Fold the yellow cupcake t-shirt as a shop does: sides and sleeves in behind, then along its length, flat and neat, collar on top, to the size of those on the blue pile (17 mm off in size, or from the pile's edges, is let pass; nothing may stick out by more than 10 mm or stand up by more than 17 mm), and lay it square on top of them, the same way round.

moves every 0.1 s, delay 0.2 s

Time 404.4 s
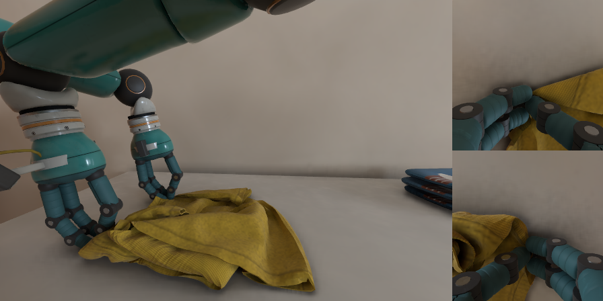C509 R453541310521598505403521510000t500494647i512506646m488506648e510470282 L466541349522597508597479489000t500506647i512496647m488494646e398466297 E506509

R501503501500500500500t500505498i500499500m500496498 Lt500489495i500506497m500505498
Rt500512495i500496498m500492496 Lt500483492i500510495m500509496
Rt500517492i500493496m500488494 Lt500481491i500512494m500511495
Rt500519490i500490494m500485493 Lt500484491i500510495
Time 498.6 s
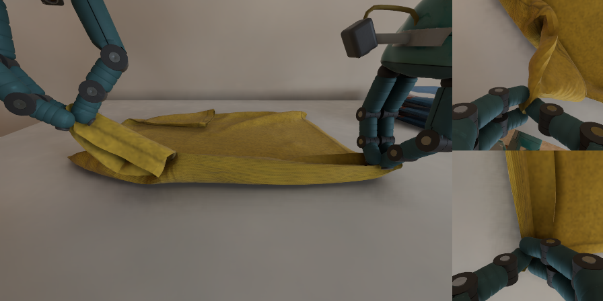C529 R546527295500600503500497600000t500495644i512501644m488507647e619459277 L467513286510598480589500545000t500506643i512494646m488493645e391440282 E500529

R500503497501500500500 L500519482494500497500
R500504498501500500500 L500519484495500498500
R500504498501500500500 L500518486495500498500
R500503498 L500517489496500498500
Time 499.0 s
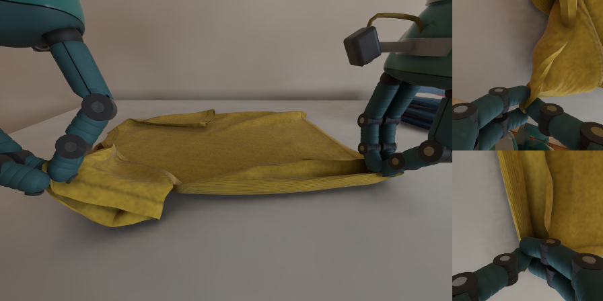C529 R546529294500600504500496600000t500495644i512501644m488507647e619460276 L468521276514595471591500543000t500506643i512494646m488493645e389445282 E500529

L500511493
hold
hold
hold
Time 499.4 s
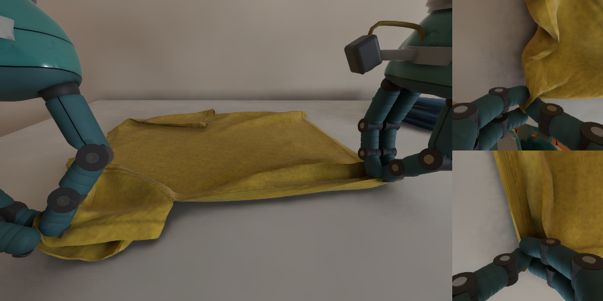C529 R546530293500600505500495600000t500495644i512501644m488507647e619461276 L468528271516593466591500542000t500506643i512494646m488493645e388450283 E500529

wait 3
R501500499499500500500 L501500499499499500500
R501501498498500500500 L501501498
R500501497497500500500 L502502497499499499500
R500501496495500500500 L502502496498498499500
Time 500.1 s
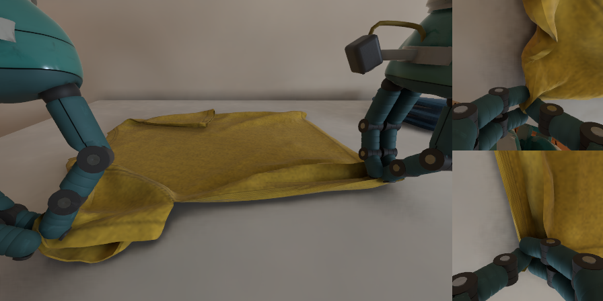C529 R546530293500600504500496600000t500495644i512501644m488507647e619461276 L468528271516593466590500543000t500506643i512494646m488493645e388450283 E500529

R501501496495500500500 L502502496498498499500
R501501497495500500500 L503502496498498499500
R500500497495500500500 L503502496498498499500
R500501496495500500500 L503502496498497499500
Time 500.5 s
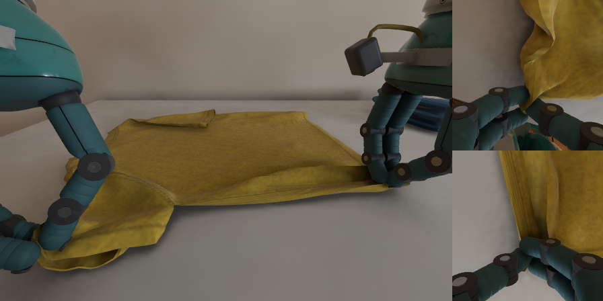C529 R546531291500600498500502600000t500495644i512501644m488507647e619461276 L469529269518591464589500545000t500506643i512494646m488493645e388451283 E500529

R501501496495500500500 L502501496
R501501496495500500500 L502501496499498499500e501497500
R500501497496500500500 L502502497499498499500e501499500
R500500498497500499500 L502501497
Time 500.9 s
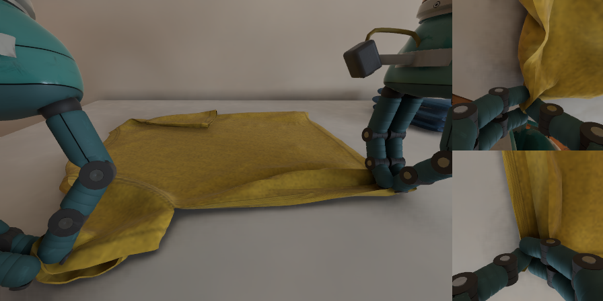C529 R547531289500600490500510600000t500495644i512501644m488507647e619461277 L470529267521590462588500548000t500506643i512494645m488493645e388452283 E500529

R500500499
L500501500499500500500
L500500500
L500500500
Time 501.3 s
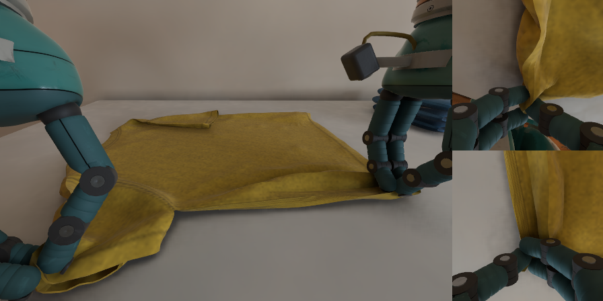C529 R547531289501599486500514599000t500495644i512501644m488507647e618462278 L471530266522590462587500550000t500506643i512494646m488493645e388452283 E500529

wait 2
R501500501 L501500501 B499501500
R503500503 L503500503 B497502500
R504500505 L504500505 B495504500
R505500507 L505500507 B492506500
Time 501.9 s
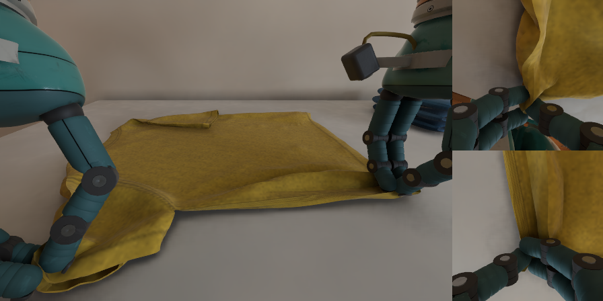C529 R547531289501599486500514599000t500495644i512501644m488507647e618462278 L471530267522590461587500550000t500506643i512494645m488493645e388452283 E500529

R506500509 L506500509 B490507500
R507499510 L508500510 B489508499
R509500511 L509499510 B489508499
R509500511 L508500511 B489508500
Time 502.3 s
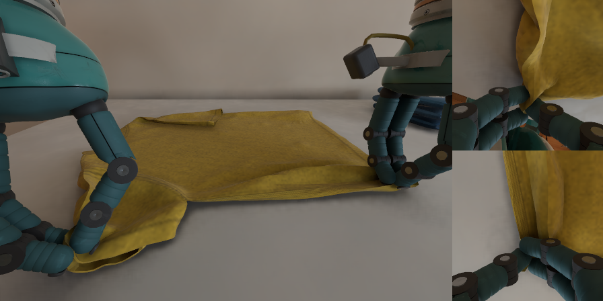C529 R549531292501599486500514599000t500495644i512501644m488507647e620462277 L474530270522590461587500550000t500506643i512494645m488493645e391453286 E500529

R508500511 L507500511 B490508500
R507500509 L507500509 B491508500
R505500508 L506500508 B492506500
R504500506 L505500506 B494504500
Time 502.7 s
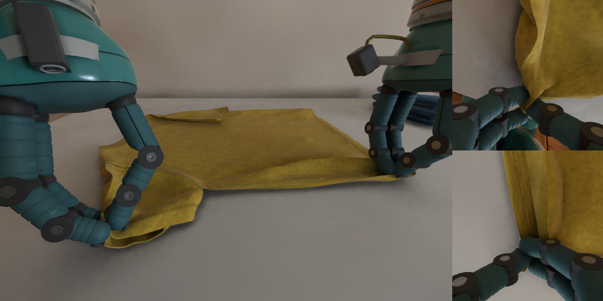C529 R553531297501599486500514599000t500495644i512501644m488507647e621461276 L477530275522590461587500550000t500506643i512494645m488493645e394454289 E500529

R503500503 L503500503 B496503499
hold
R500500501 L500500501
hold
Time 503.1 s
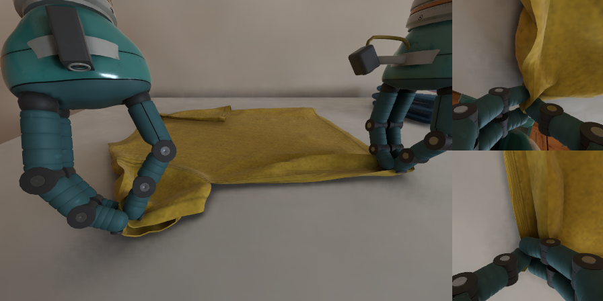C529 R555531299501599486500514599000t500495644i512501644m488507647e621461275 L479530277522590461587500550000t500506643i512494645m488493645e396454290 E500529

hold
hold
hold
Lt500494498i500505498m500505498
Lt500500499i500500499m500500499
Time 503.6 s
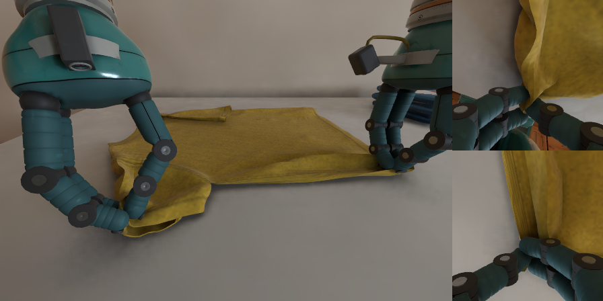C529 R555531299501599486500514599000t500495644i512501644m488507647e621461274 L479530277522590461587500550000t500506643i512494645m488493645e396454290 E500529

Lt500507502i500493501m500494501
L499500500t500512502i500490501m500490501
Lt500511502i500490501
Lm500494501
Li500497500
hold
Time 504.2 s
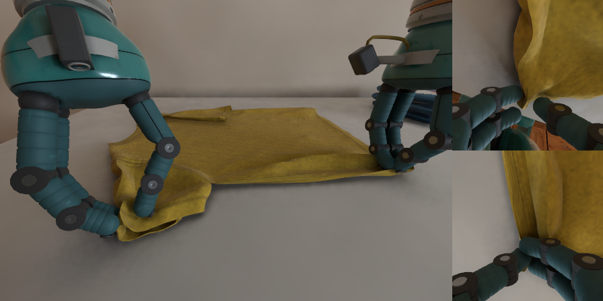C529 R555531299501599486500513599000t500495644i512501644m488507647e621461274 L479530277522590461587500550013t500516645i512486646m488486646e396454289 E500529

hold
hold
hold
L499500500
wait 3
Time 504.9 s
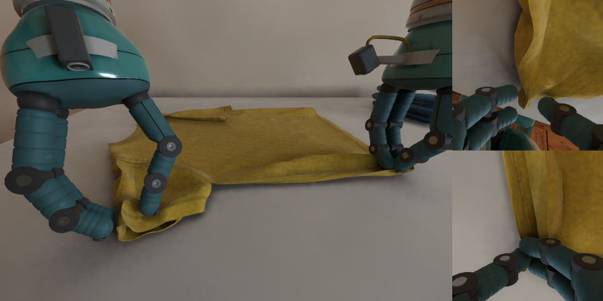C529 R555531299501599486500514599000t500495644i512501644m488507647e621461274 L478530277522590461587500550018t500518645i512483646m488483647e396454289 E500529

L500496502501497501500t500504500i500496500m500496500
L499491503503493502500
L498488504504491503500
L498488504504491503500
L499488504505490503500
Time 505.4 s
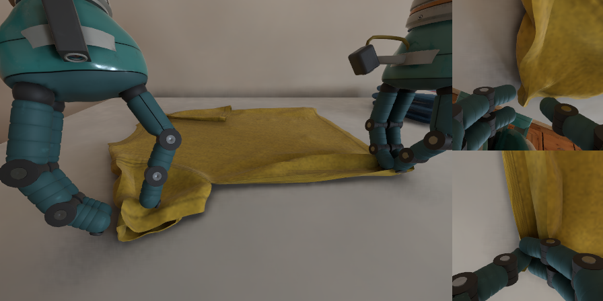C529 R555531299501599486500514599000t500495644i512501644m488507647e621461274 L478528278522591464584501554023t500521645i512480646m488481647e395452288 E500529

L499489504505489503500t500504500i500496500m500496500
L500491502504488504500t500506500i500494500m500494500
L500494501503487504500m500494500
L500497500502486504500
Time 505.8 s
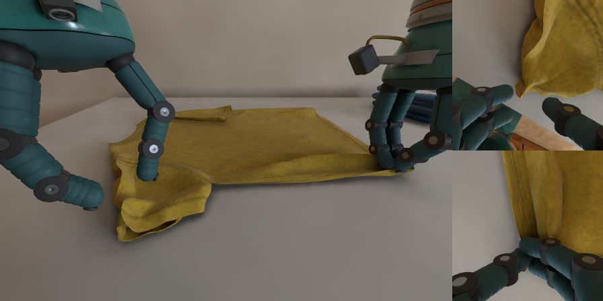C529 R555531299501599486500514599000t500495644i512501644m488507647e621461274 L477523280523594474575500566027t500523646i512478646m488479647e393447286 E500529

L500498500501485504500
L500498499501484504500
L501498500501483504500e504489500
L501498500500483505500
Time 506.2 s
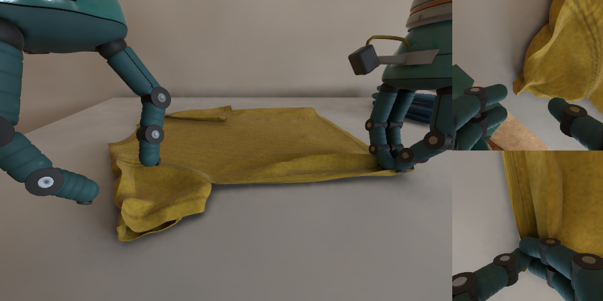C529 R555531299501599486500514599000t500495644i512501644m488507647e621461274 L477521280521596482559502581038t500528646i512473647m488473647e394444286 E500529

L501498499500483505500
L501498500501483504500
L501498500501483504500
L501498499501483505500
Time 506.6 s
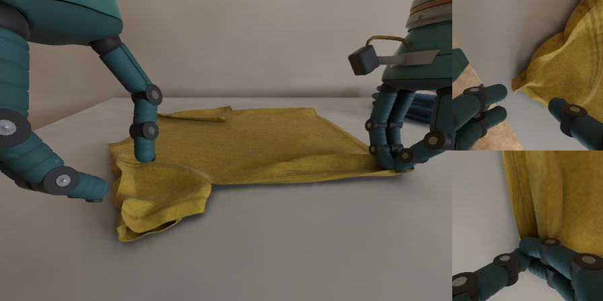C529 R555531299501599486500514599000t500495644i512501644m488507647e621461274 L478520280518598488537505593038t500528646i512473647m488473647e396440286 E500529

L502498500501483505500
L502499500500483504500
L502500500500484504500
L502499500501484504500
